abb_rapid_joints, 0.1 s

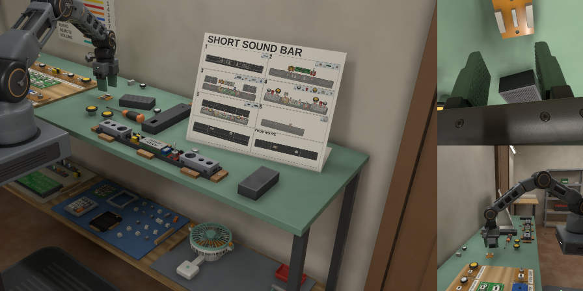R joints -21 54 73 -1 54 -79, 584 203 60, -1 -1 -100, 98 18 -1, 50. Torso joints 483. Base. Camera -519 -1153 695, 72 52 -46, 60 -80 4
MoveAbsJ [-21.3,54.0,73.1,-0.6,53.6,-78.9], vmax, fine, tool0;
g_MoveTo 50.1;
Set_torso [483.2];
Set_base [0.0,0.0,0.0];

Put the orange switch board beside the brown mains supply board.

MoveAbsJ [-21.9,56.6,68.6,-0.1,55.2,-79.1], vmax, fine, tool0;
